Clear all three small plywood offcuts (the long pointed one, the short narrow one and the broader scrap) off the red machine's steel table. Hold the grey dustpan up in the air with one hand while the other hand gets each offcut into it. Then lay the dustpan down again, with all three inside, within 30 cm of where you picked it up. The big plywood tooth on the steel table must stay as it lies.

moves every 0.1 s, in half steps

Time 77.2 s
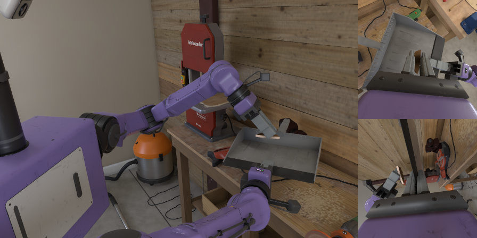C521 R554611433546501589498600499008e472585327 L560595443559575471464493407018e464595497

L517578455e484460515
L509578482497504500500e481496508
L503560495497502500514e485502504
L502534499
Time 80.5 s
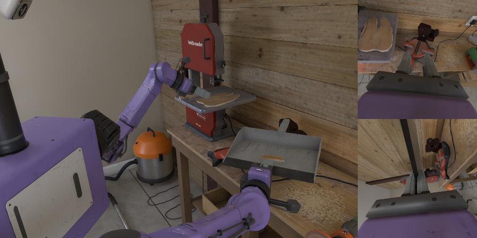C521 R554611433546501589498600499008e472585327 L520591545579553530534504406033e426618490

L436510614505476491500
L434510615505474491504e495506494
L433510614505474491500
L430512614505474491504
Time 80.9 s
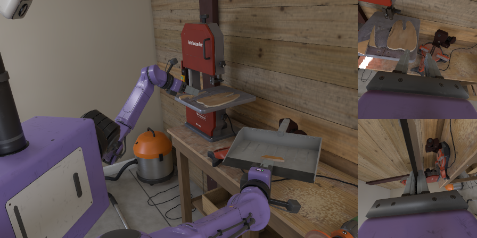C521 R554611433546501589498600499008e472585327 L508593566577547544548504412044e426619489

L429512612504476489500
L427514610504476489504
L429514609505476491500
L429514609505474491504e516486513
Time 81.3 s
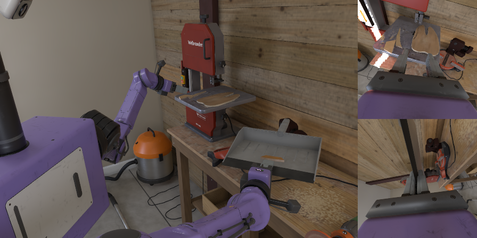C521 R554611433546501589498600499008e472585327 L495596586572541555560502420052e428619490

L430514611505476491500e517478517
L436518609504476492500
L465528600502482493500
L501538587502488496500
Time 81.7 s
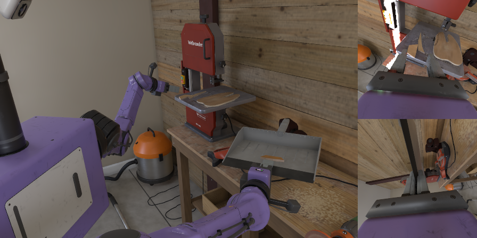C521 R554611433546501589498600499008e472585327 L486600606567537565570500428052e433614494

L523538564503492497500
L528528541
L519514520
hold
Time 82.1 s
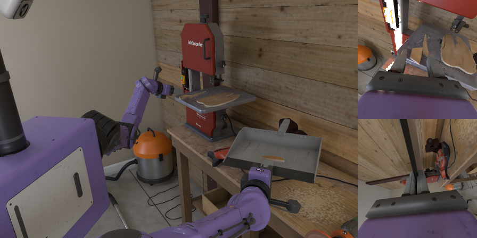C521 R554611433546502589498600499008e472585327 L490605613565536567571500430052e439609497

L502498499500500500500
hold
hold
hold
hold
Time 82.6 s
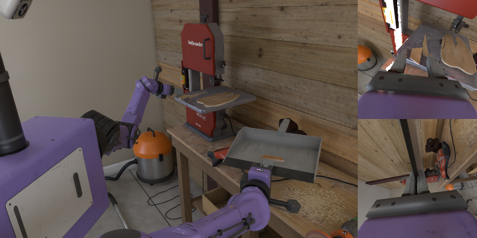C521 R554611433546502589498600499008e472585327 L491605613565536567571500430052e440609497

L508508509
L518516522
L527526530
L528528531
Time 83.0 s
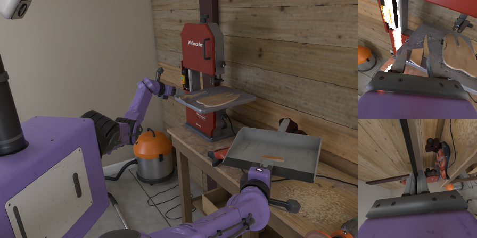C521 R554611433546501589498600499008e472585327 L493608616566536567571500430052e443605498

L524530527
L518524519
L509514508
hold
